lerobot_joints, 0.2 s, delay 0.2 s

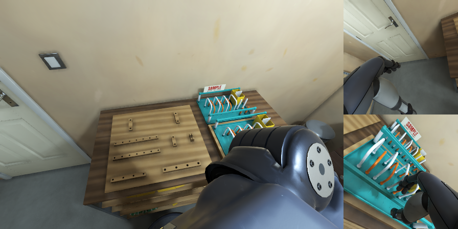R joints -52 7 68 105 66 -48 -38, 62 -626 125, -1 -15 -99, 86 -50 7, 41, tips 15 19 125, 24 75 126, 6 75 125, -10 40 66, -21 39 59. L joints 23 62 9 141 67 -107 42, 392 317 430, 0 0 -100, -100 0 0, 96, tips 15 12 123, 21 -106 124, 4 -106 125, -13 -107 122, -28 -104 102. Torso joints 850. Base. Head -41 49. Camera 109 -52 759, 50 -44 -75, -66 -75 0
{"right_j1.pos": -51.8, "right_j2.pos": 7.2, "right_j3.pos": 67.8, "right_j4.pos": 105.0, "right_j5.pos": 66.4, "right_j6.pos": -48.0, "right_j7.pos": -37.9, "right_grip.pos": 43, "right_thumb_x.pos": 15.2, "right_thumb_y.pos": 19.0, "right_thumb_z.pos": 124.9, "right_index_x.pos": 24.0, "right_index_y.pos": 75.1, "right_index_z.pos": 125.7, "right_middle_x.pos": 6.5, "right_middle_y.pos": 75.4, "right_middle_z.pos": 125.3, "right_ring_x.pos": -9.6, "right_ring_y.pos": 40.1, "right_ring_z.pos": 65.8, "right_little_x.pos": -21.4, "right_little_y.pos": 39.4, "right_little_z.pos": 59.5, "left_j1.pos": 23.4, "left_j2.pos": 61.5, "left_j3.pos": 8.7, "left_j4.pos": 140.7, "left_j5.pos": 67.0, "left_j6.pos": -107.0, "left_j7.pos": 41.6, "left_grip.pos": 100, "left_thumb_x.pos": 15.0, "left_thumb_y.pos": 12.0, "left_thumb_z.pos": 123.1, "left_index_x.pos": 21.1, "left_index_y.pos": -105.7, "left_index_z.pos": 124.2, "left_middle_x.pos": 4.0, "left_middle_y.pos": -106.2, "left_middle_z.pos": 125.3, "left_ring_x.pos": -12.6, "left_ring_y.pos": -106.9, "left_ring_z.pos": 121.5, "left_little_x.pos": -28.2, "left_little_y.pos": -104.4, "left_little_z.pos": 102.2, "t1.pos": 849.8, "forward.pos": 0.0, "left.pos": 0.0, "turn_left.pos": 0.0, "pan.pos": -41.3, "tilt.pos": 48.7}

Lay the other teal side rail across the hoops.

{"right_j1.pos": -54.6, "right_j2.pos": 5.3, "right_j3.pos": 76.3, "right_j4.pos": 115.0, "right_j5.pos": 68.1, "right_j6.pos": -57.3, "right_j7.pos": -32.9, "right_grip.pos": 62, "right_thumb_x.pos": 14.6, "right_thumb_y.pos": 9.6, "right_thumb_z.pos": 124.7, "right_index_x.pos": 23.9, "right_index_y.pos": 83.9, "right_index_z.pos": 125.5, "right_middle_x.pos": 6.5, "right_middle_y.pos": 84.3, "right_middle_z.pos": 125.1, "right_ring_x.pos": -9.7, "right_ring_y.pos": 40.3, "right_ring_z.pos": 65.9, "right_little_x.pos": -21.3, "right_little_y.pos": 39.4, "right_little_z.pos": 59.5, "left_j1.pos": 23.3, "left_j2.pos": 61.5, "left_j3.pos": 8.9, "left_j4.pos": 140.6, "left_j5.pos": 67.1, "left_j6.pos": -107.0, "left_j7.pos": 41.4, "left_grip.pos": 100, "left_thumb_x.pos": 15.0, "left_thumb_y.pos": 12.0, "left_thumb_z.pos": 123.1, "left_index_x.pos": 21.1, "left_index_y.pos": -105.7, "left_index_z.pos": 124.2, "left_middle_x.pos": 4.0, "left_middle_y.pos": -106.2, "left_middle_z.pos": 125.3, "left_ring_x.pos": -12.6, "left_ring_y.pos": -106.9, "left_ring_z.pos": 121.6, "left_little_x.pos": -28.2, "left_little_y.pos": -104.4, "left_little_z.pos": 102.2, "t1.pos": 849.5, "forward.pos": 0.0, "left.pos": -0.3, "turn_left.pos": 0.0, "pan.pos": -41.3, "tilt.pos": 48.7}
